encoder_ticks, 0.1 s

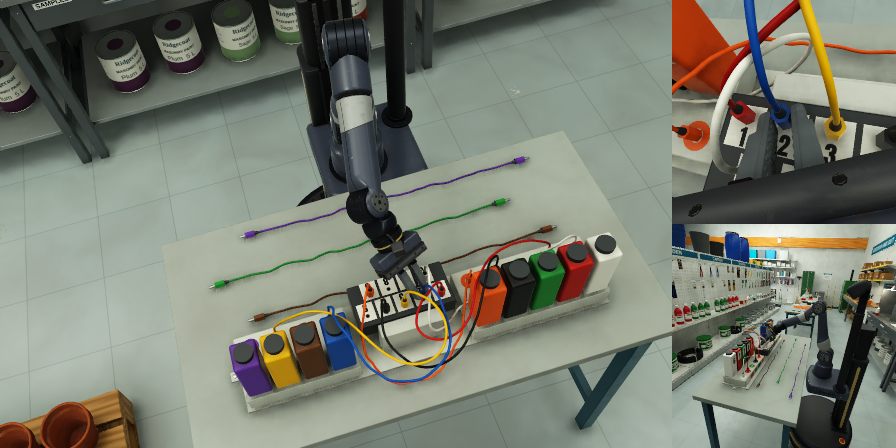R joints 10 21 97 48 33 -71, 581 -3 123, 64 29 -71, 43 -90 1, 15. Torso joints 378. Base. Camera 1222 -237 1443, -55 7 -83, 27 96 -10
2165,2284,3151,2598,2421,1245,15,378,0,0,2048

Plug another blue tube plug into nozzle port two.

2165,2289,3153,2601,2419,1241,0,378,0,0,2048
